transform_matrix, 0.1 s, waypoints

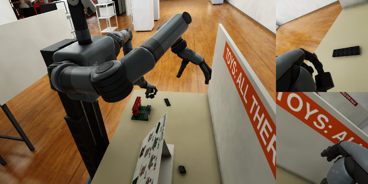R 537 51 1238, 0 0 -100, 100 0 0, 96, tips 17 -13 122, 29 106 123, 6 107 125, -18 107 121. L 211 408 833, 0 -1 -100, -39 -92 1, 14, tips 16 -25 108, 26 -66 109, 6 -44 67, -13 -40 59. Base. Camera 590 -631 1606, -36 76 -55, 92 37 -9
right matrix: 0.000 1.000 0.000 0.537 1.000 0.000 -0.001 0.051 -0.001 0.000 -1.000 1.238; gripper: 0.096; thumb: 0.017 -0.013 0.122; index: 0.029 0.106 0.123; middle: 0.006 0.107 0.125; ring: -0.018 0.107 0.121
left matrix: 0.920 -0.392 -0.001 0.211 -0.392 -0.920 -0.006 0.408 0.002 0.006 -1.000 0.833; gripper: 0.014; thumb: 0.016 -0.025 0.108; index: 0.026 -0.066 0.109; middle: 0.006 -0.044 0.067; ring: -0.013 -0.040 0.059
base: 0.000 0.000 0.000

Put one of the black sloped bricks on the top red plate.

right matrix: 0.000 1.000 0.000 0.537 1.000 0.000 0.000 0.051 0.000 0.000 -1.000 1.238
left matrix: 0.792 -0.610 -0.003 0.205 -0.610 -0.792 -0.006 0.403 0.002 0.006 -1.000 0.862; gripper: 0.000; thumb: 0.019 -0.040 0.102; index: 0.025 -0.051 0.101; middle: 0.006 -0.044 0.065; ring: -0.013 -0.041 0.058
